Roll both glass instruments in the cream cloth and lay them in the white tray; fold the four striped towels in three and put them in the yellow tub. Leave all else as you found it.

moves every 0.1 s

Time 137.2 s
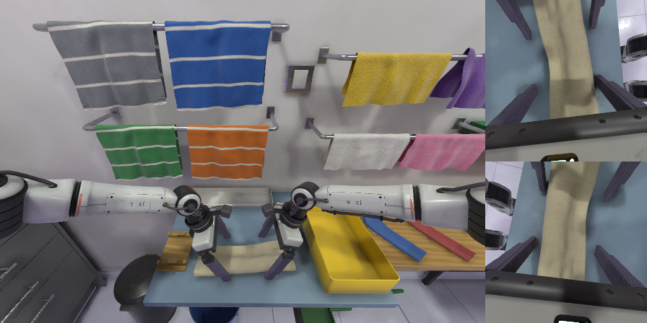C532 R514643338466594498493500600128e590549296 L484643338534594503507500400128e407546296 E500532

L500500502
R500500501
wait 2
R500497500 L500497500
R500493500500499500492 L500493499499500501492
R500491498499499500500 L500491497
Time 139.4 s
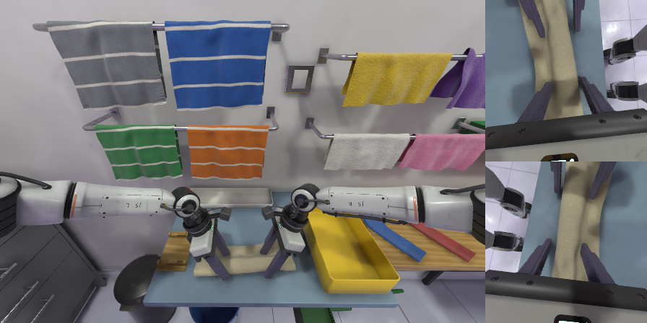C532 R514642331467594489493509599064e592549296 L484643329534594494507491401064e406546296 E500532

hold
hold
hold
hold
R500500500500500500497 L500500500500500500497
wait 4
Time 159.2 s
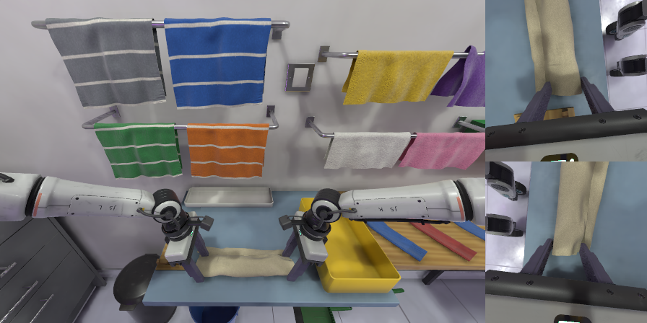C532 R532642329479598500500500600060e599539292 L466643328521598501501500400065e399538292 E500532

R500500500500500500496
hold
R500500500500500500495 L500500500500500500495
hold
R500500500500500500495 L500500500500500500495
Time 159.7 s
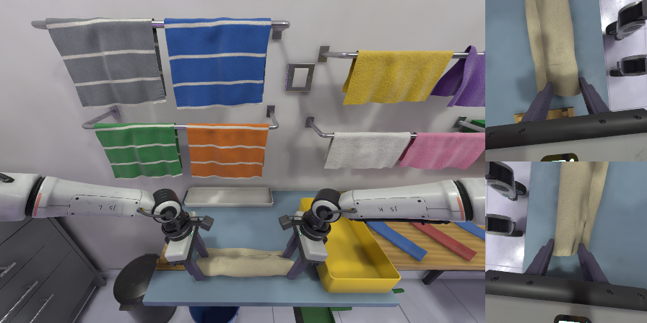C532 R532642329479598500500500600051e599539292 L466643328521598501501500400057e399538292 E500532

hold
hold
hold
R500500500500500500495 L500500500500500500495
hold
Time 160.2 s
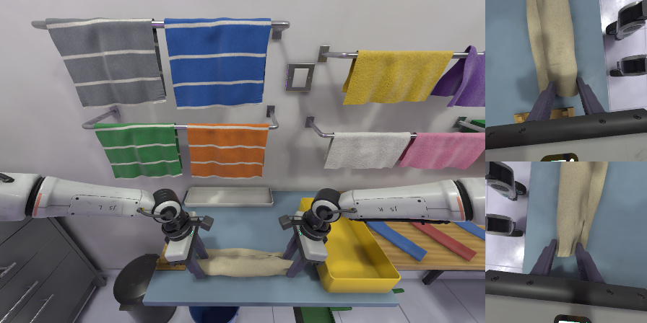C532 R532642329479598500500500600041e599539292 L466643328521598501501500400047e399538292 E500532

R500500500500500500497 L500500500500500500495
hold
hold
hold
R500500500500500500495 L500500500500500500495
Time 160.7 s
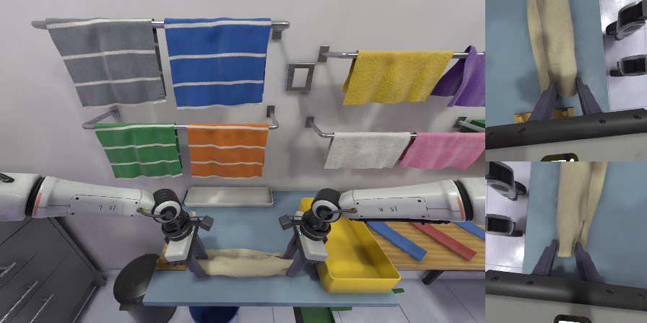C532 R532642329479598500500500600033e599539292 L466643328521598501501500400037e399538292 E500532

hold
R500500500500500500496 L500500500500500500495
hold
hold
hold
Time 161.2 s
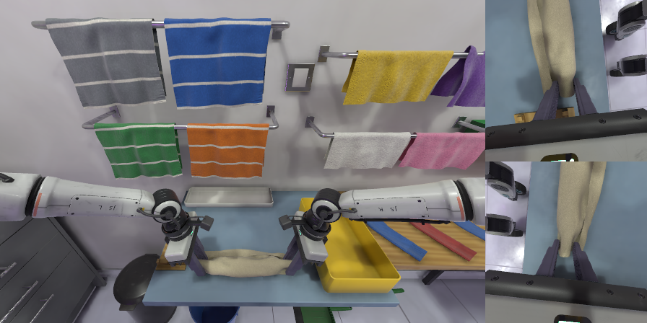C532 R532642329479598500500500600030e599539292 L466643328521598501501500400032e399538292 E500532

R500500500500500500495 L500500500500500500495
hold
R500500500500500500496 L500500500500500500495
hold
hold
hold
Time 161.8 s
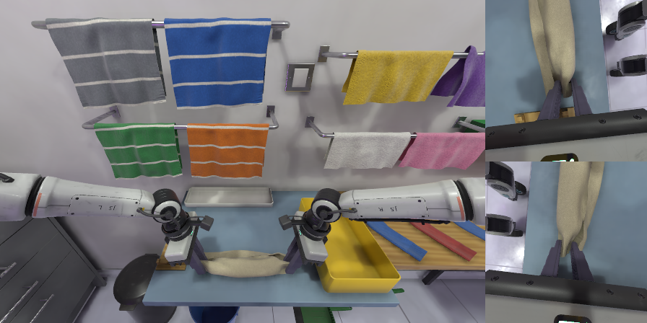C532 R532642329479598500500500600021e599539292 L466643328521598501501500400022e399538292 E500532

R500501500500500500495 L500500500500500500495
hold
R501500500500500499496 L500500500500500500495
hold
hold
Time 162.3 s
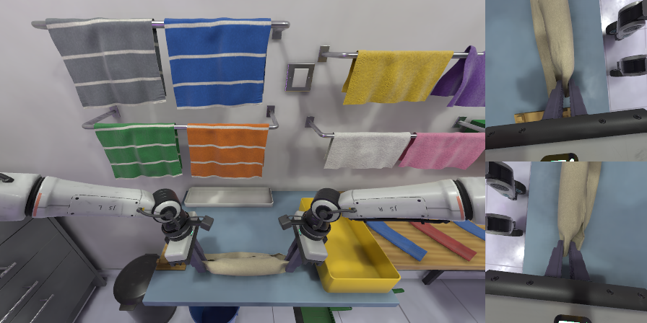C532 R532642329480598500500500600013e599539292 L466643328521598501501501400013e399538292 E500532

R500501500500500500496 L500500500500500500496
hold
R500501499500500500497 L500501500500500500497
hold
hold
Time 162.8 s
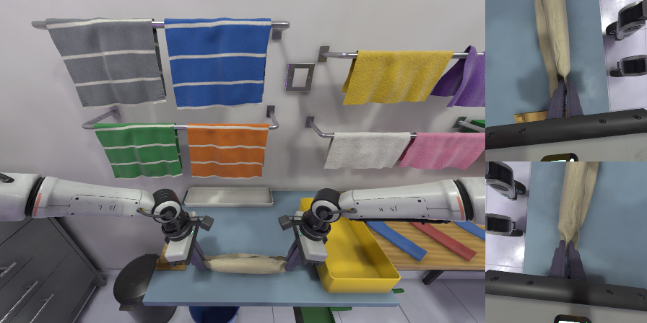C532 R532642329480598501500499600006e599539292 L466643328521598501501501400004e399538292 E500532

hold
R500501500499500500497
hold
hold
hold
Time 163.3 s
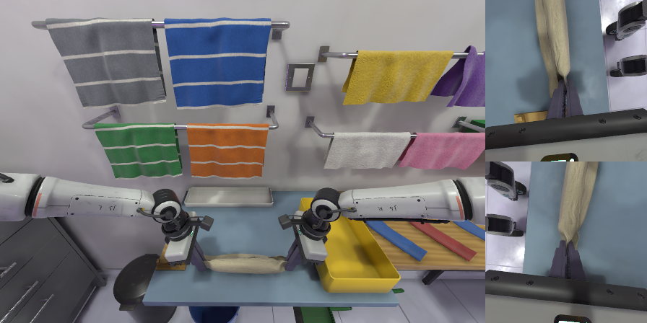C532 R532642329480598500500500600005e599539292 L466643328521598501501501400004e399538292 E500532

R501498500 L500497500
R501495500500500500504 L500494500
R500491501 L500490501
R500488501 L499488501
R500486501 L499486501
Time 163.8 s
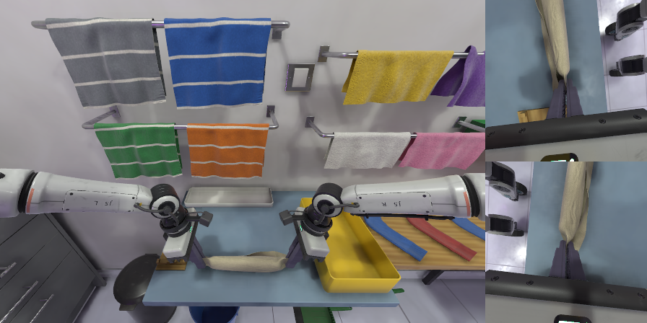C532 R532638329480598500500500600004e600537291 L466638328521598501501501400004e398536291 E500532

R500485501 L500485501
R500485501 L500484501
R501485500e501489498 L500484501
R500484501 L500485501
R500485501 L500485501
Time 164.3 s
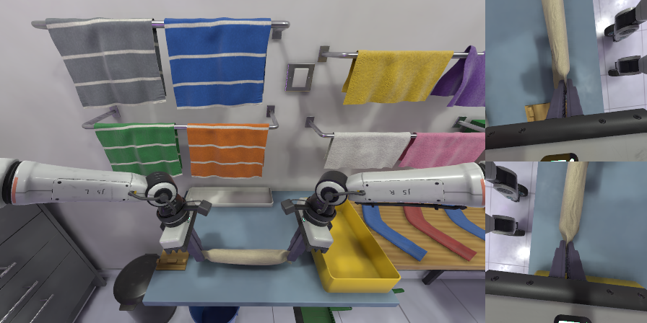C532 R532630329480598500500500600004e601532290 L466631329521598501501501400004e396532290 E500532

R500486500 L499486501
R501487500 L499487500
R500489501 L500490500e499492498
R500493501 L500493500
R500496500 L500496500
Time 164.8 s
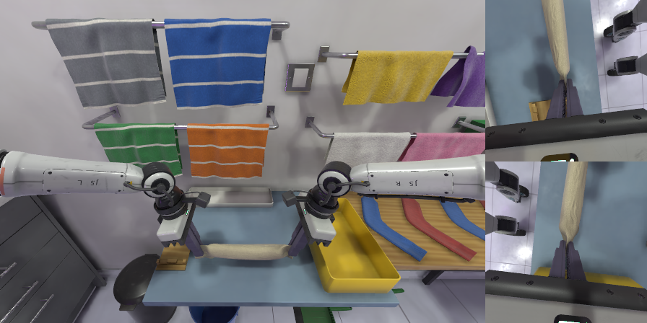C532 R532624330480598500500500600004e602530289 L466624329521598501501501400004e396529289 E500532

hold
R500500500
hold
hold
hold
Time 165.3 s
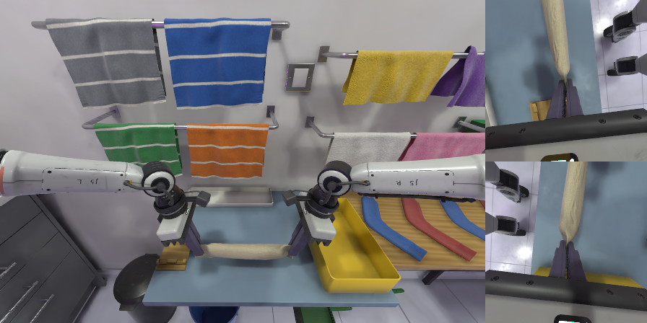C532 R532624330480598500500500600004e602530289 L466624329521598501501501400004e396528289 E500532

hold
R499500503502500500500 L499500503502500500500
R498500506505499500500 L498500506504500500500
R497499509507499500500 L496500509507500500500
R496499512509500500500 L495500512509500500500
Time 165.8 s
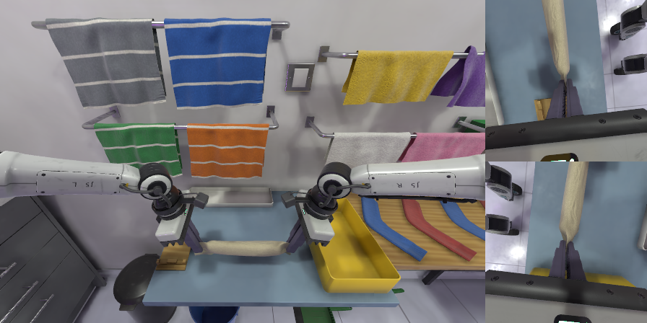C532 R531624333479598507500492600004e602529289 L465624332521597508501508400004e394528288 E500532

R495500514510501500500 L495500514510500500500
R495501516511500500500 L494500516511500500500
R495500517511500500500 L494500517511500500500
R494500517511500500500 L494500518511500500500
R494500518511500500500 L494500518511501500500
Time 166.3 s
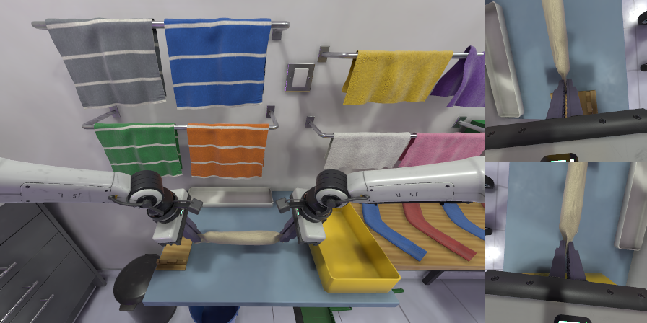C532 R528624342479594527500472596004e601528289 L462624341521594527500528404004e392527286 E500532

R494500518511500500500 L494500518511500500500e492509496
R494500518512500500500 L493500518511500500500e490512495
R493500518512500500500 L493500518512500500500e493509496
R493500519511500500500e492503505 L494500519512500500500e494507497
R493501519511500500500 L493501519511500500500e496508498
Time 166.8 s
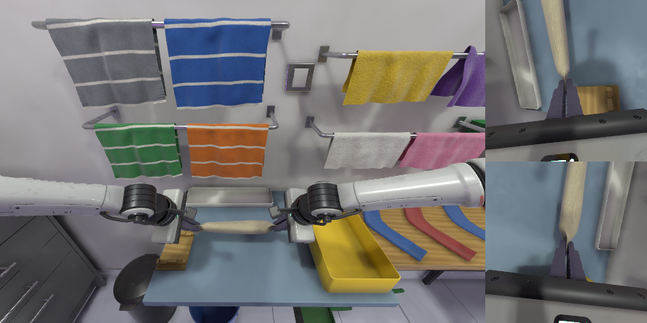C532 R524624352479586546500453588004e598530292 L458625351521586547500548412004e388532284 E500532

R493502520511500500500 L492502521511500499500
R492504520511500500500 L492504521511500499500
R492505521512500500500 L492505521512500500500
R492505521512500500500 L491505521512499500500
R492505522511500500500 L491505523511499500500
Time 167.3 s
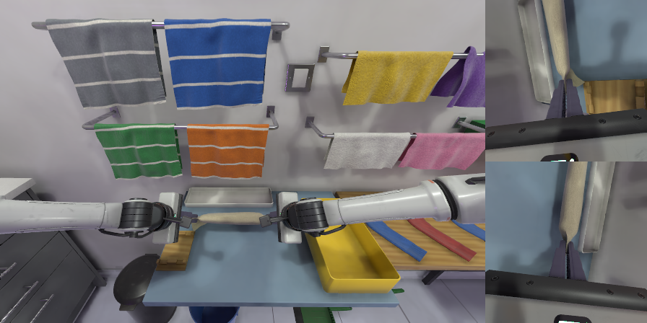C532 R519627363479575563500436576004e594538295 L453627363521574564501565424004e385540283 E500532

R492506523511500500500 L492505524511500500500
R493505523512500500500 L493505523512500500500
R494505523512500500500e490518504 L494505523511500500500
R495503524509500500500e489515504 L495503524509500500500
R496503524507500500500e489513503 L497502524507500499500e502524498
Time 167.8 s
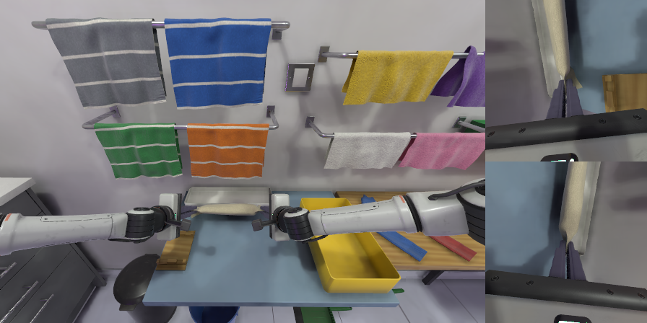C532 R516629376479562576500422563004e589548297 L450630376521562576500578437004e386551282 E500532

R497502523505500500500e490512503 L497502524506500500500e502532494
R497502520504500500500e494515501 L496502522505500500500e503533493
R498500515e496511500 L497501518504500500500e504526495
R500500507 L498501513503500500500e504519496
L499500507
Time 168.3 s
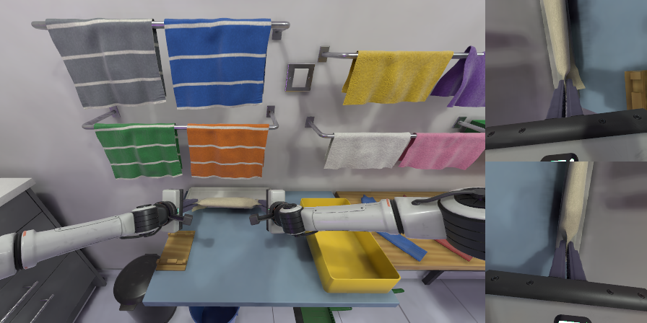C532 R515630384479558579500420559004e585554298 L448631386521556580500582442004e388565280 E500532

hold
L500500500
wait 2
R500499498498500500500 L500500497498500500500
R500499495495500500500 L500500494495500500500
R500500492492500500500 L500499491491500500500
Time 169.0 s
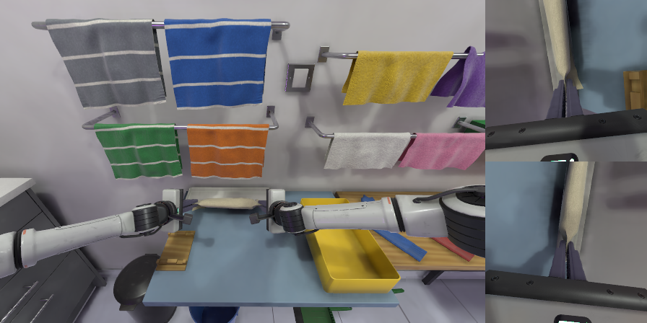C532 R515630383479561577500422562004e585552298 L448631384521559578500580440004e387564280 E500532

R500501489489500500500 L500499488489500500500
R500500488487500500500 L500500486487500500500
R500500488486500500500 L499500486486500500500
R500500487486500499500 L500499485485500501500
R500500486486500500500 L500500485485500501500
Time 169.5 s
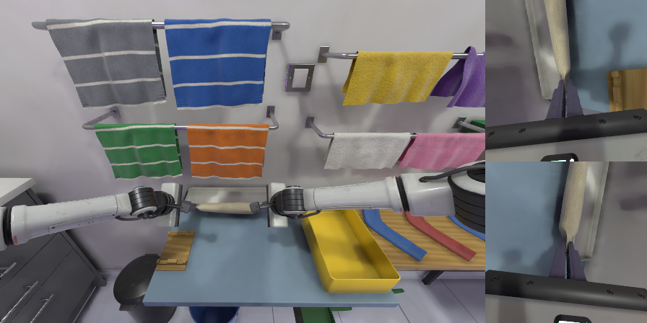C532 R515630377479575562500436577004e583542299 L448631378521574564500566424004e388553284 E500532

R500499486486501500500 L500500484485500500500
R500499487486501500500 L500500484485499500500
R500500487487500500500 L500499485486499500500
R500499488488500500500 L500498487488500500500
R500499490490500500500 L500499489490500500500
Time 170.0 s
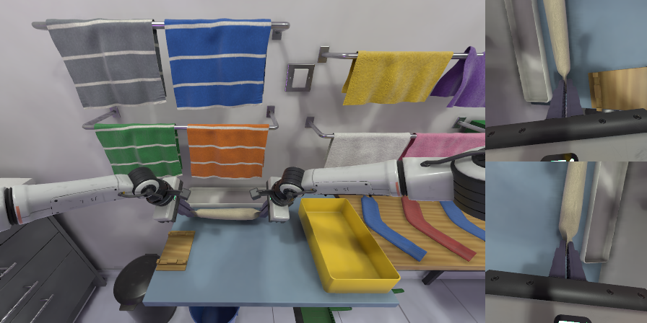C532 R515630370480589542500457590004e581537300 L449630370521588542501543410004e390548286 E500532

R499500492493500500500 L500499492493500500500
R500501495496500500500 L500499496496500500500
hold
L500500500
R500500500
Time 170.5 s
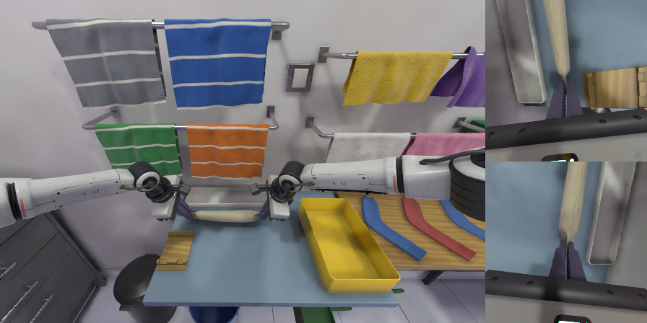C532 R515630367480592534500466594004e581538300 L448630367521592534501535406004e391547287 E500532

hold
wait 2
R500502502 L500502502
R500505504499500500500 L500505504
R500507507 L500507506499500500500
R500509509 L500509508
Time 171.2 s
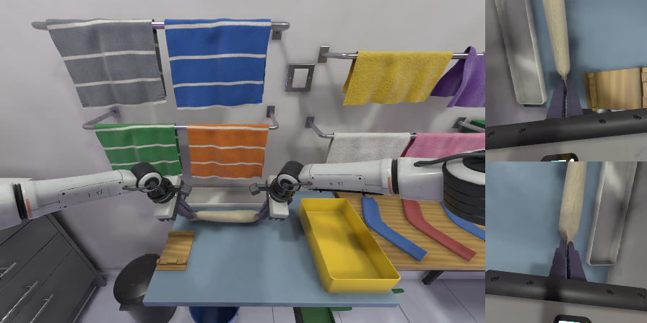C532 R515632369480592533500467594004e579540301 L449632369521592534501534406004e392548288 E500532

R500509509 L500510509
R500508510 L500509509501501500500
R500508511503500501500 L500507510504501500500
R500507511506500501500e496503502 L500507511506500499500
R500506511507500500500 L500507511506499500500
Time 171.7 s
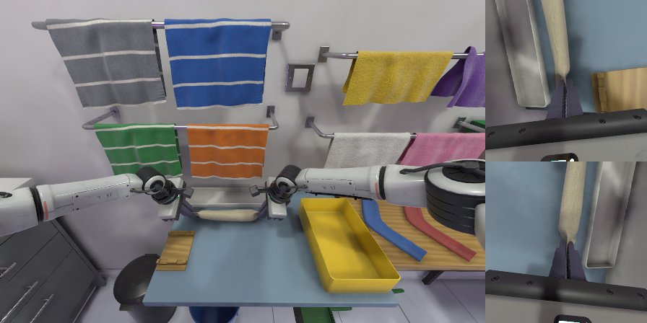C532 R514636375479591536501463593004e576544301 L449637374521590538500538408004e395552289 E500532

R500505511507500500500 L499506511506500500500e501501500
R501505510506501500500 L500505510506500500500
R500504508505500500500 L500503509506500500500
R500502506504500500500 L500502506505500500500
R500502504503500500500 L500501504
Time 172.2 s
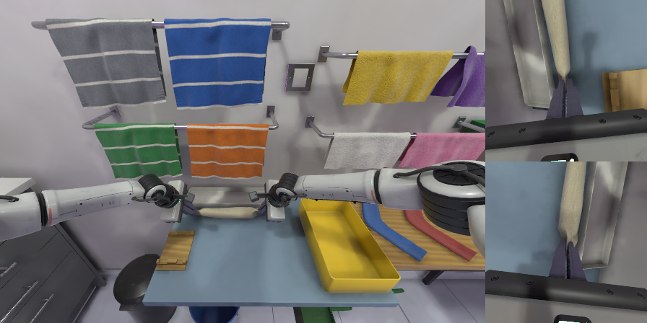C532 R514638380479586546501453588004e575545302 L449639379521586547500548412004e396553290 E500532

R500501502502500500500 L500500503501500500500
R500500501 L500500501
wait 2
L500500500
hold
R500499501501500500500 L500499501501500500500
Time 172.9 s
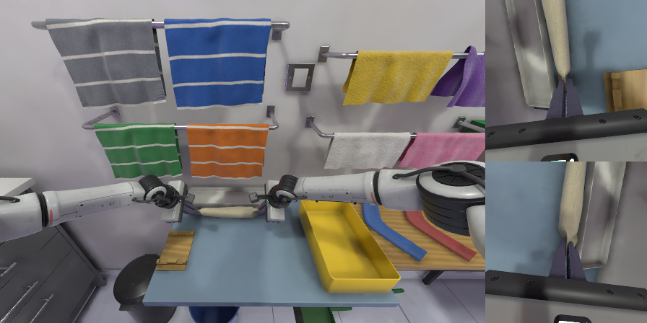C532 R514639380479586547501452588004e575545302 L449639380521585548500549413004e396553290 E500532

R500498503502500500500 L500498502502500500500
R501497504503500500500 L500497504504500500500
R501496506505500500500 L501496507505500500500
R501495507506500500500 L501495508506500500500
R502495508506500500500 L501495508506499500500
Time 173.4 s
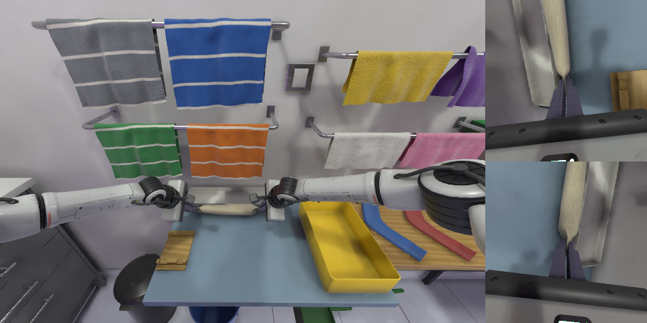C532 R514637382479583552501447584004e576544302 L449638382521582553500554416004e395553289 E500532

R502495509507500499500 L500495509507499499500
R501494508507500500500 L500494509507500500500
R500494508507500500500e500498500 L500493509507500500500
R501494509507500500500e500500500 L501493508507500500500
R500494509507500500500 L501494509507500500500
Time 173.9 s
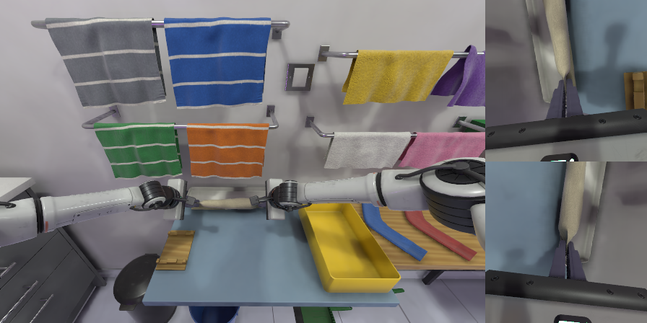C532 R515634387479575562500436577004e576544301 L449634387521575563501564423004e394555288 E500532

R500495509507500500500 L500495510507500500500
R501498511506500500500 L500498512506500500500
R501499515504500500500 L500499514505500500500
R500500517504500500500 L500500516504500500500e510501506
R500501517504500500500 L500501517503500500500e512501507
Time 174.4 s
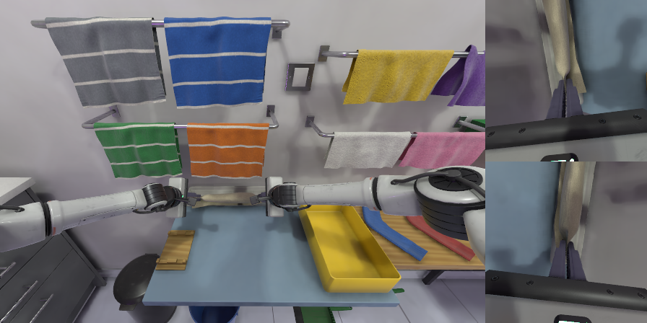C532 R515632394479568570500428570004e575548301 L449633394521567571500572431004e397557289 E500532

R500503516503500500500 L500502517503500500500
R500505514 L500506514
R500507514501500500500 L500507514
R500508514 L500508514501500500500
R500508513501500500500 L500508513
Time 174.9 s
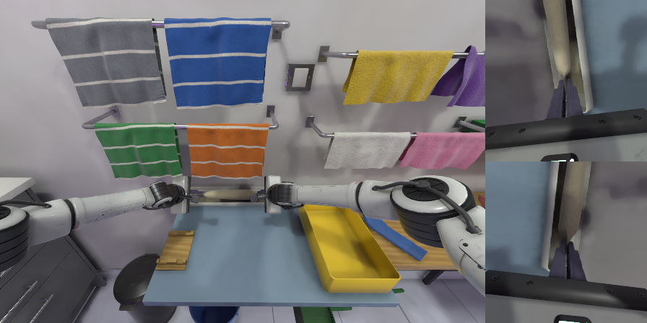C532 R515636402479566572501426568004e568553302 L449636402521565573500574433004e404559293 E500532

R500506512 L500507512
R500505511 L500505511
R500504509e490511499 L500504508
R500502506 L499503505
hold
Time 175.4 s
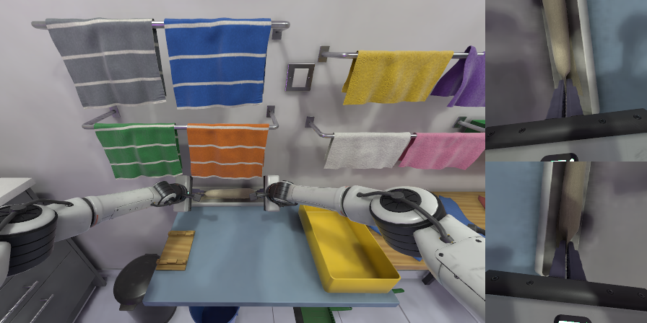C532 R515638408479566572500426567004e562558302 L449639407521565573501575433004e411561295 E500532

L500500501
hold
hold
hold
R501501500498501500500 L499501500497499500500
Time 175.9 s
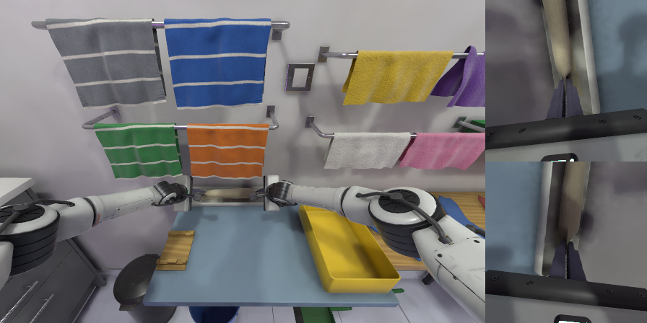C532 R515638408479566572501426567004e562558302 L449639408521565573501574433004e411561296 E500532

R501503500495501500500 L499502500495499500500e508495504
R500503500496500500500 L500502500496500500500
R499502500498500500510e499506499 L500501501499500500510
R500500502500500500508 L500500502500500500508
R501499503500500500516 L501497503500500500516
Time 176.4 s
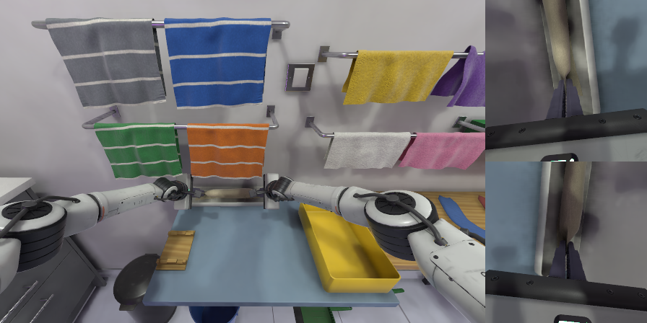C532 R515639408480569569501429571004e560559302 L449639408521568570501571430004e414560297 E500532

R500497503 L500497503
R499497503 L500497503
L500498502
R500500501
hold
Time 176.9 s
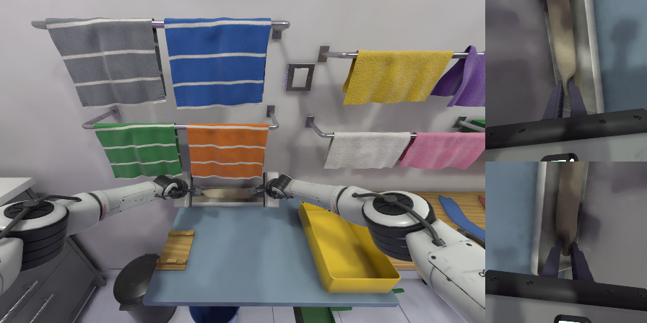C532 R515638409479569569501429571020e559559302 L449638409521569570501571430014e415560297 E500532

hold
R502498497 L498498497
R504496493 L496496493
R507494490502500500500 L493493490502500500500
R508492488504500500500e528490498 L493493487504500500500
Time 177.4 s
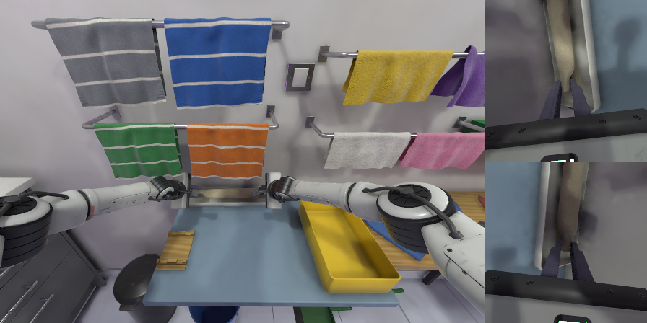C532 R517636406480568571501428569020e565555302 L447636406520567571501573431020e410557296 E500532

R506491486505500500500e530496496 L494492485505500500500
R505489485506500500500e531501494 L496490484506500500500
R502490484507500500500e526504494 L497490485507500500500
R501492485507500500500e523507492 L498491485507500500500
R500495486506499500500 L500494486506501500500
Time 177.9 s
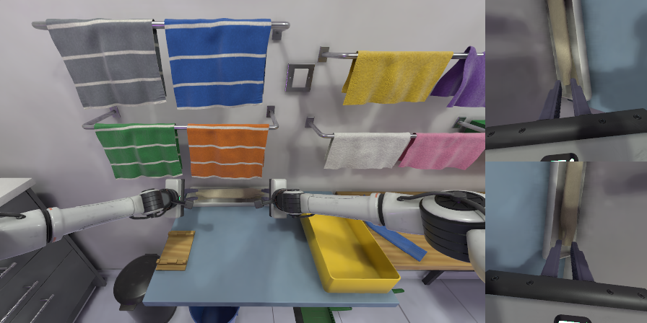C532 R519631398480559578501420560020e580556299 L445631397520558579501580440020e396560288 E500532

R500498487505500500500 L500497488505501500500
R498499491503500500500e511516492 L500499491504500500500
R500499495502500500500e509522491 L500500494503500500500
Re506515493 L500500497
L500500499
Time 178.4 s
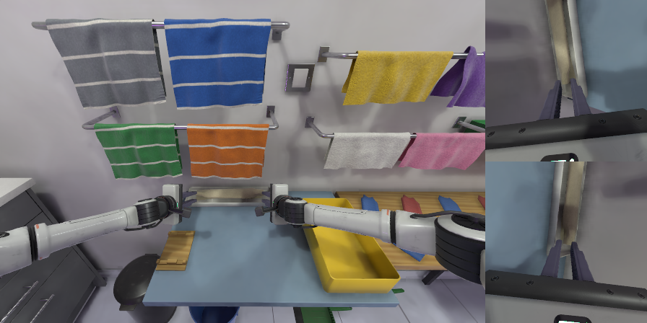C532 R519631394480555581501418557020e586564295 L445631394521554581500583444020e391565283 E500532

hold
hold
R500498496499500503540 L500497497500500497540
R501495492498500507540 L499494493500500495540e491505491
R502492488497500510540 L499491489499501492540e487507486
R503490486496499513540 L499490487499501490540e485505484
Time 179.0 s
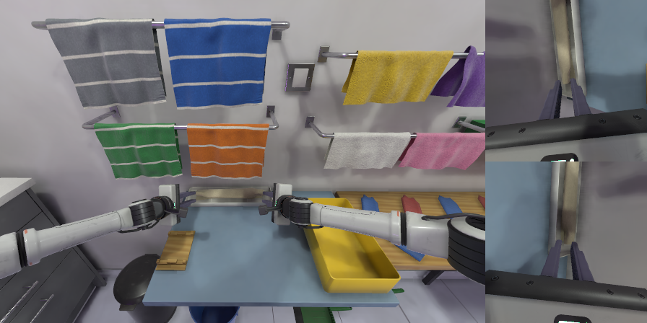C532 R519629391475556579508420559030e591564293 L445629391525553581506582444020e387567279 E500532

R503487484495499515540 L498487485499501489540e484503483
R503487482495500516523 L499487483499501488540e483503481
R502485481495500517500 L499486483499501488536e484502481
R502486481494500517500e523502482 L498487484499501488500e485501481
R502485482495500517500e522504481 L498486484499502488500e487500482
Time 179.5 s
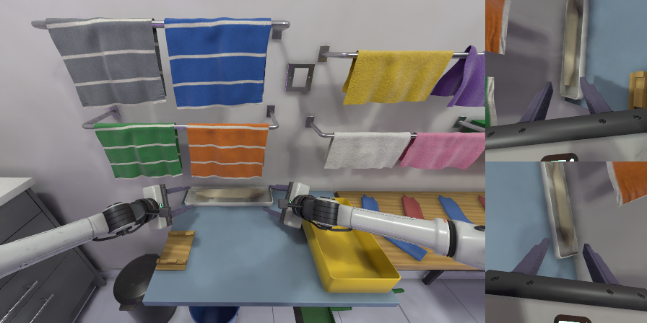C532 R521622382459553574529430566075e604563285 L445622383536548580522579442060e379568269 E500532

R503486482495499517500e520503481 L499486483499502487500e487497483
R503485482495499517500e519502481 L499486483499501487500e487493484
R503485482495500517500e518502481 L498486484499501488500
R503486483495500516500e516501482 L498488484499501489500
R503488485496499514500e513499485 L499488486499501490500
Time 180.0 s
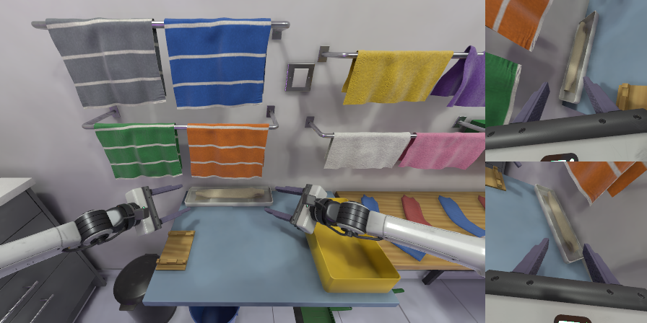C532 R523613371442544569550452572075e614564275 L444614373549539578539570440075e372565260 E500532

R502490488497499511500e510496489 L499490489499501491500
R501493491498500508500e507496493 L499493492500501493500
R500496495499500505500e504498496 L500497495
Re501499499
hold
